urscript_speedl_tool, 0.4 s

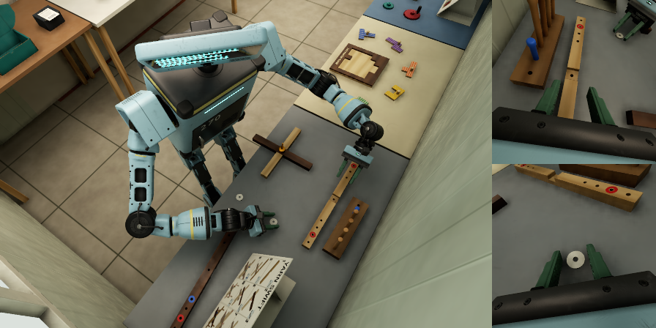R 66 1223 450, 79 58 21, 26 0 -97, 42. L 359 1152 602, -44 64 -63, -82 1 58, 46. Base. Camera 1240, -3 86 50, 100 4 0

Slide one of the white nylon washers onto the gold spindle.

speedl(in_tool([-0.002, 0.000, 0.002, 0.00, 0.00, 0.00]), a=5) # right
rq_move(158) # right
speedl(in_tool([0.000, 0.000, 0.000, 0.00, 0.00, 0.00]), a=5) # left
rq_move(149) # left
set_base([0.000, 0.000, 0.000])
